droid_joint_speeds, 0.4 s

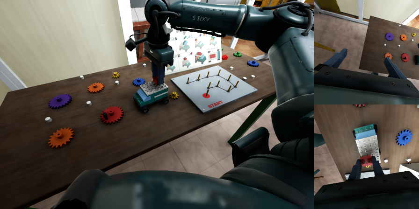R joints 106 47 -95 100 -78 94 -42, 464 -214 123, 0 0 -100, 100 8 0, 30. L joints 16 106 29 111 107 -94 28, 369 401 340, 56 1 -83, 0 -100 -1, 110. Torso joints 228. Base. Head -26 46. Camera 102 -35 397, 63 -30 -72, -44 -90 0

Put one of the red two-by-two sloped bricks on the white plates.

[-0.04, -0.04, -0.01, -0.09, -0.03, -0.02, -0.05, 0.82, 0.00, 0.00, 0.00, 0.00, 0.00, 0.00, 0.00, 0.00, 0.000, 0.000, 0.000, 0.000, 0.00, 0.00]
